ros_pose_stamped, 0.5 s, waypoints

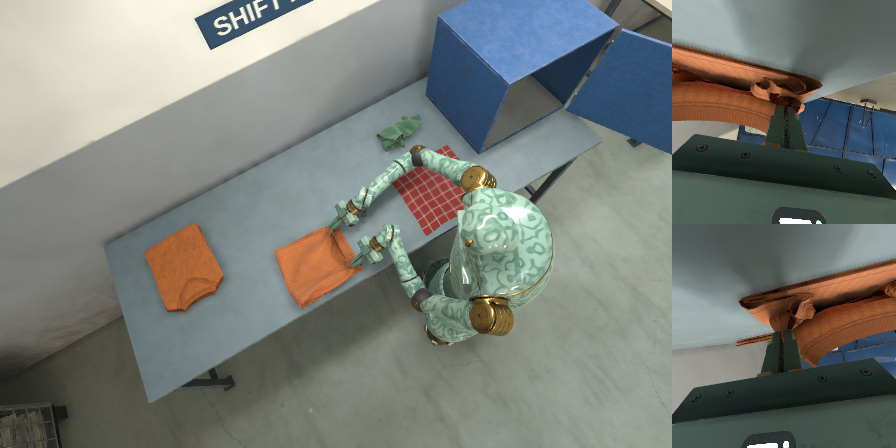R 663 -166 54, 73 48 -50, -55 84 0, 4. L 557 -3 47, 72 47 -51, -54 84 1, 4. Base. Camera 440 434 1547, 13 -38 -92, -99 -6 -11
right_pose: {position: {x: 0.6626, y: -0.1659, z: 0.0540}, orientation: {x: -0.245, y: 0.829, z: 0.145, w: 0.481}}
right_gripper: {position: 0.0036}
left_pose: {position: {x: 0.5572, y: -0.0032, z: 0.0473}, orientation: {x: -0.245, y: 0.835, z: 0.142, w: 0.472}}
left_gripper: {position: 0.0036}
base: {forward: 0.0000, left: 0.0000, turn_left: 0.000}

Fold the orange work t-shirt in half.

right_pose: {position: {x: 0.6582, y: -0.1715, z: 0.0580}, orientation: {x: -0.233, y: 0.802, z: 0.160, w: 0.527}}
right_gripper: {position: 0.0013}
left_pose: {position: {x: 0.5518, y: -0.0071, z: 0.0508}, orientation: {x: -0.240, y: 0.804, z: 0.158, w: 0.521}}
left_gripper: {position: 0.0012}
